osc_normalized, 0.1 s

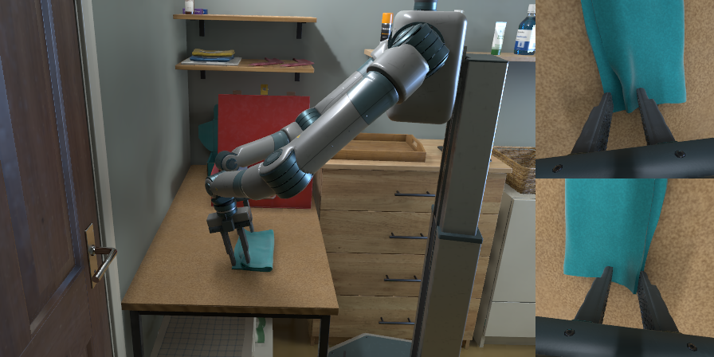R 573 -8 805, -24 -5 -97, 95 20 -24, 35. L 529 202 804, -24 -5 -97, -95 -19 24, 35. Base. Camera 167 1453 1548, 21 -92 -34, -97 -23 2

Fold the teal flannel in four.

[0.013, 0.001, 0.004, 0.000, 0.000, 0.000, 0.37, 0.014, 0.004, 0.005, 0.000, 0.000, 0.000, 0.37, 0.000, 0.000, 0.000]
